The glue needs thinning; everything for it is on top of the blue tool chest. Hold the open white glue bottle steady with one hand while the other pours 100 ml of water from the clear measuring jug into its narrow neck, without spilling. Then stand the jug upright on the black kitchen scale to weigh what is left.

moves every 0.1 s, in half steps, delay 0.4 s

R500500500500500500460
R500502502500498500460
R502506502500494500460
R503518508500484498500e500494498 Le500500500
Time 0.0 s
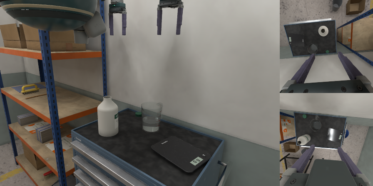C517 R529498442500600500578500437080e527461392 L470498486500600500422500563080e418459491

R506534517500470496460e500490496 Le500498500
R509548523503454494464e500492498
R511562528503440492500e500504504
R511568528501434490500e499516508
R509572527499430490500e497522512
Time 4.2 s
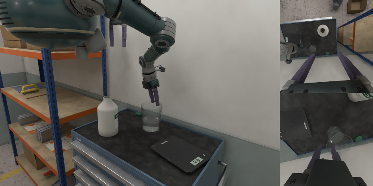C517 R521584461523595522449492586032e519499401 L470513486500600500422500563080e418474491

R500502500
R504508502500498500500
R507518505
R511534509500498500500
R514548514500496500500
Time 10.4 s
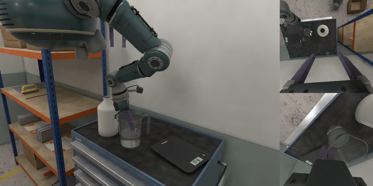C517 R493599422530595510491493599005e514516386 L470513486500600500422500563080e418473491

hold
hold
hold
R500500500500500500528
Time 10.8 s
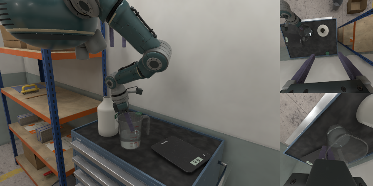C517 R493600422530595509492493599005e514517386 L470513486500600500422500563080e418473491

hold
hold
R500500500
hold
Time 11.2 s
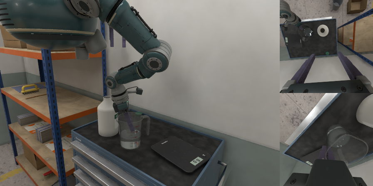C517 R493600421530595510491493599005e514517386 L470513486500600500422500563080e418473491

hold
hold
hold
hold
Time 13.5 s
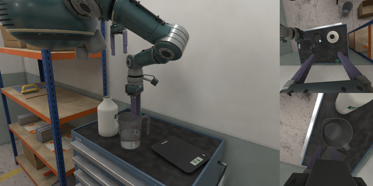C517 R498585422500600504542497590033e523506374 L473523473506596473426522563080e417482492

R547506528533550528500 L512508419435482484500
R539510527530540522500 L512502431435476486500
R530510522524530515500 L511498445435472488500
R516508516515520510500 L511496463437466490500
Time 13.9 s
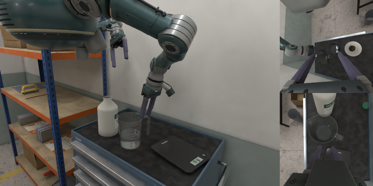C517 R508585426479595523574500568033e524502364 L477531454516576438429553547080e413498490

R507506507507510505500 L509496477438460492500
R504502502 L505500493440456497500
L499508508443452501500
L493520523447450506500
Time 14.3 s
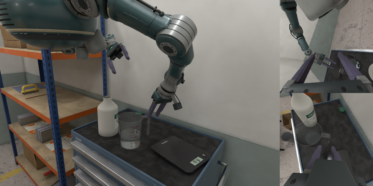C517 R516587431474584547590503544033e522503360 L479532440535540415432573507080e404514483

L488530533450448510500
L479540540454448513500
L470550545458448517500
L458560547463450520500
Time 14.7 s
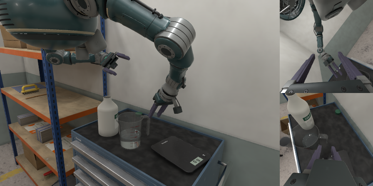C517 R517588432474582551591504540033e521504359 L480532438561503421440568457080e390526472

L450566546467452522500
L441570541469454524500
L433572536473454527500
L425574533476458529500e447476423
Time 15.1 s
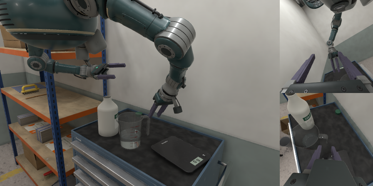C517 R517588432474582551591504541033e521504359 L476539445585488449459543420080e375531458

L420574528478460530500e455472426
L415572522480464530500e461470427
L415566516482468530500e465468437
L426554513487474527500
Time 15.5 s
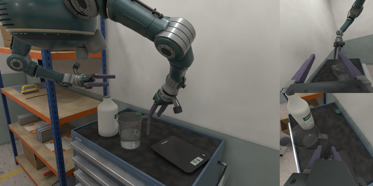C517 R517588432474582551591504541033e521504359 L465553454598495482483519403080e362529444

L443538507492480519500
L463522504495488511500
L482512502497494506500
L494504501
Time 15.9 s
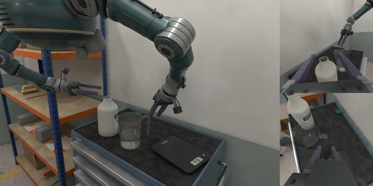C517 R517588432474582551591504541033e521504359 L448567458599515507506504400080e354523430

L498502500500500502500
hold
hold
hold
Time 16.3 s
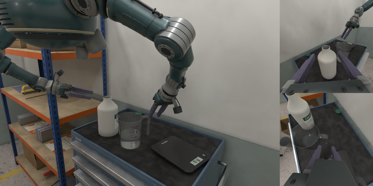C517 R517588432474582551591504541033e521504359 L439573459596525515516500401080e351519425

R497508506 L510502501500500500482
R494518513 L524506503
R489534525 L545514508
R486548535 L563518510
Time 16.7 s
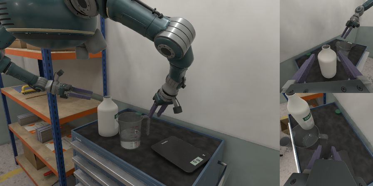C517 R517588432474582551591504541033e521504359 L439573459595526515516500401080e351519425

R483558540500498500500 L573520511
R481560542 L571520511
R481558540500498500500 L561516510
R483556536 L545512508
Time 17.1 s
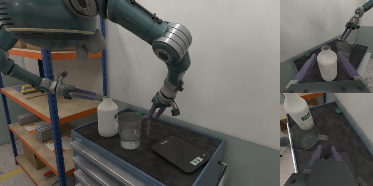C517 R516592436474582551591504541033e520507362 L445575460595526515516500401067e353521427

R486546529 L526508505
R489536521 L512504501
R494522513 L504502499
R497512508 L502500500
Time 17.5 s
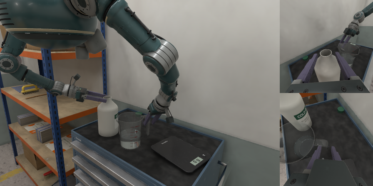C517 R512604444473582551591504542033e515517373 L459578463595526515516500401062e363529431

hold
hold
hold
R500500500500500500467 L500500500500500500474
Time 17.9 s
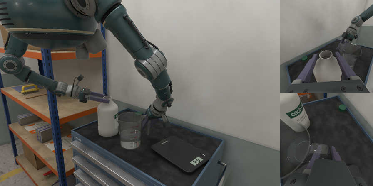C517 R510611448473582551591504542033e508522382 L461579463595526515516500401062e365530432

hold
hold
hold
hold
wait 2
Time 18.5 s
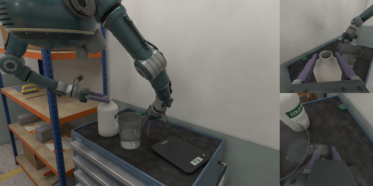C517 R510611448473582551591504542031e508522382 L461579463595526515516500401062e365530432

L498502500500500500500
hold
L498502498500500500494
hold
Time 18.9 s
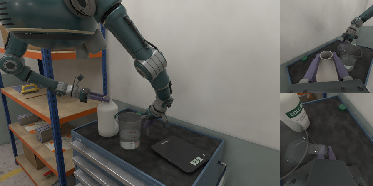C517 R510611448473582551591504542010e508522382 L461579463595526515516500401041e365530432

hold
hold
R500498498
R500492498
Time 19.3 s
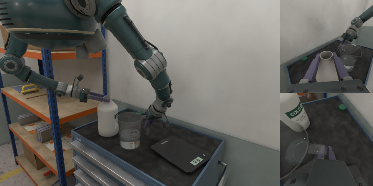C517 R510611448473582551591504542009e508523382 L461579463596525515516500401041e365530432

R500480500
R500468500e528476481
R500460500
R500460498
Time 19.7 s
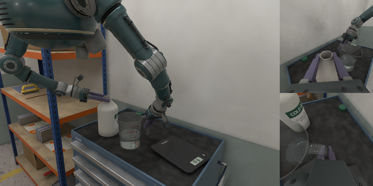C517 R510611448473582551591503542009e508522382 L461579463596525515516500401041e365530432

R500468498
R498482498
R498492500
hold
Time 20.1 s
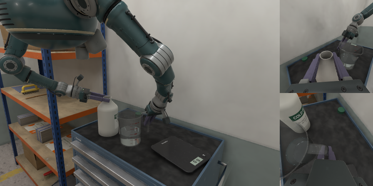C517 R510605448474582551591502542010e513519378 L461579463596525515516500401041e365530432

hold
R500494500
R500488502
R501476508500502502500
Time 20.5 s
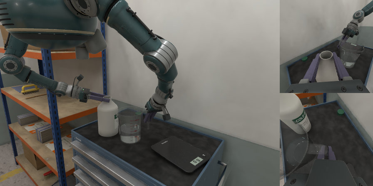C517 R510602448474582551591502542010e515516377 L461579463596525515516500401041e365530432

R502464516500506500500
R507448529500508496500
R511432540503510492500
R512420548506510487500 L500502500
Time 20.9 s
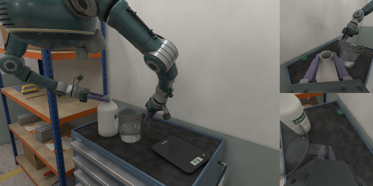C517 R510601448474582551591502542010e515516377 L461579463596525515516500401041e365530432

R514414552506512483500
R510414554507514477500
R508414553509514473500
R498418550512512471500
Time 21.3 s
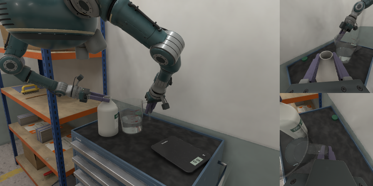C517 R512590455482582554593495537010e520511377 L461579463596525515516500401041e365530432

R492422545510510469500
R479430540510510467500
R472436533510508465500
R465448524508506467500
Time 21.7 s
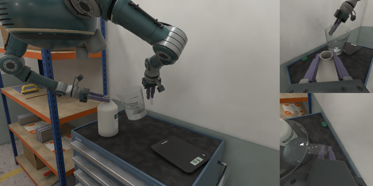C517 R514574465503580560593475528010e522507378 L461579463596525515516500401041e365530432

R464458518506506470500
R462470512505504474500
R467478506504502480500
R474484501504500486500
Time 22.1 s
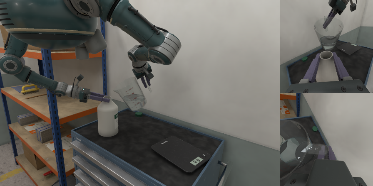C517 R510561473527572565585451520010e519511384 L461579463596525515516500401041e365530432

R482488500503500492500
R490494501500500496500
hold
R498498500500500500500
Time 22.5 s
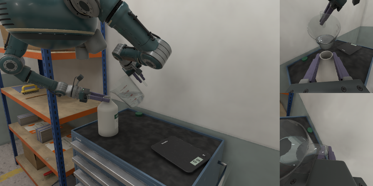C517 R503555475541563566575435515010e513515391 L461579463596525515516500401041e365530432

hold
hold
hold
hold
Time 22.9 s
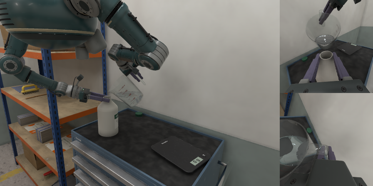C517 R501554475543561567572433515010e511516393 L461579463596525515516500401041e365530432

hold
hold
hold
hold
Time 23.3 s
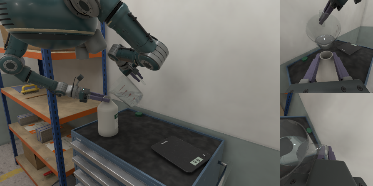C517 R501554475543561567572432515009e511517393 L461579463596525515516500401041e365530432

hold
R500498502
R500498504500498500500
R497498512500492500500
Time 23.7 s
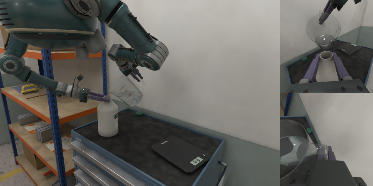C517 R501554475543561567572432515009e511517393 L461579463596525515516500401041e365530432

R494498519500486502500
R491498527500482502500
R486498531500478502500
R484498532500476502500
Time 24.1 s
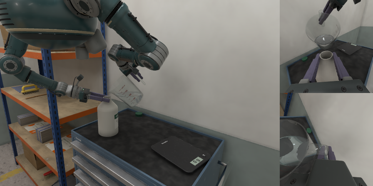C517 R501554476543560567572432515009e511516393 L461579463596525515516500401041e365530432

R484496532500476502500
R482496532500476500500
R480496532500476500500
R480498530500478502500
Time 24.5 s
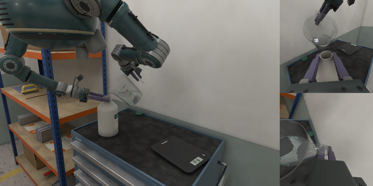C517 R499554481533560572569432525009e512515394 L461579463596525515516500401041e365530432

R481498526500478502500
R483498520500482502500
R488496517500486500500
R493498509500492502500
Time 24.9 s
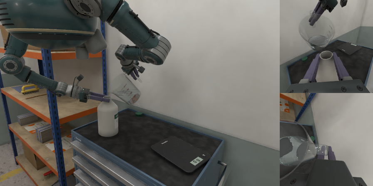C517 R495554488521560577564432536009e513512396 L461579463596525515516500401041e365530432

R494498503
R498498500
R500498500498500500500
R500498500
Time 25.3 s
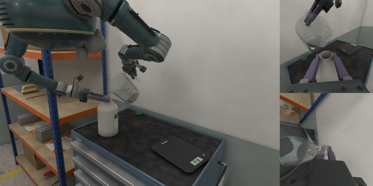C517 R492554492512560579560432542009e514511398 L461579463596525515516500401041e365530432

hold
hold
hold
hold
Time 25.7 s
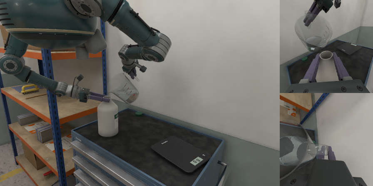C517 R492554492511560579559432543009e514510398 L461579463596525515516500401041e365530432

hold
hold
hold
hold
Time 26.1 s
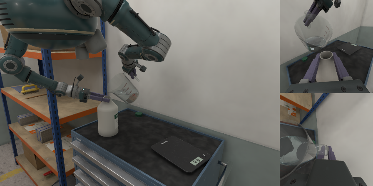C517 R491554492511560579559432543009e514510398 L461579463596525515516500401041e365530432

hold
hold
R500498498502500500500
R498496498502500496500
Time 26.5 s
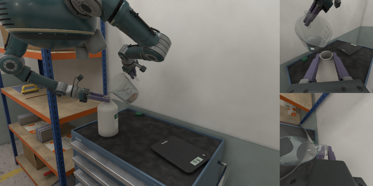C517 R491554492511560579559432543009e514510398 L461579463596525515516500401041e365530432

R497490496505500493500
R493484493507500489500
R491480491512498487500
R491478491512500485500
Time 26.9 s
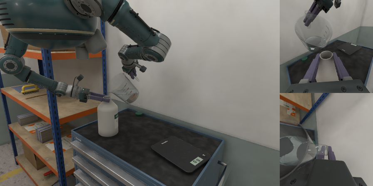C517 R492554492512559580559431543009e514511398 L461579463596525515516500401041e365530432

R489476491510500485500e496506498
R487474492510500487500e498502502
R491478495507500489500
R493482495505500493500
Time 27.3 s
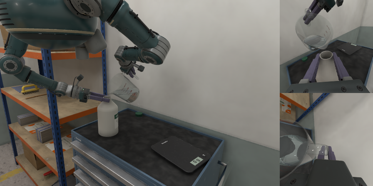C517 R490551491516553583552423538009e513512397 L461579463596525515516500401041e365530432

R494490497502498496500
R498494498
R500498498502500500500
R498496498
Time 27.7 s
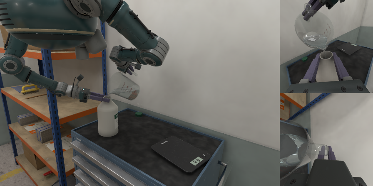C517 R488547489522546586545417533009e512514396 L461579463596525515516500401041e365531432

R498496500500500498500
R498496500
hold
R498496498502500500500
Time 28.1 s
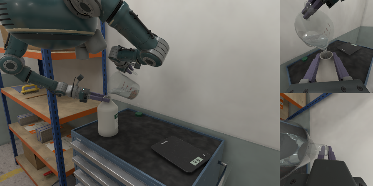C517 R488546489522544587543415531009e512514396 L461579463596525515516500401041e365531432

hold
R498496498
R500496500500500498500
R500496500
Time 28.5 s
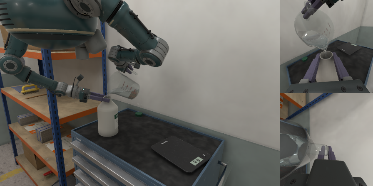C517 R488546489522543587542415531009e512514396 L461579463596525515516500401041e365531432

R498496498
R498496498500500500500
hold
R500496500502500498500
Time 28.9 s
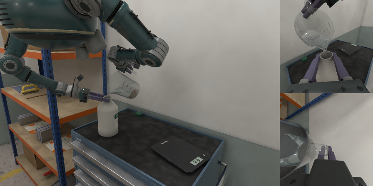C517 R487545489523542588541414530009e512514396 L461579463596525515516500401041e365531432

R498496498
hold
R498496498
hold
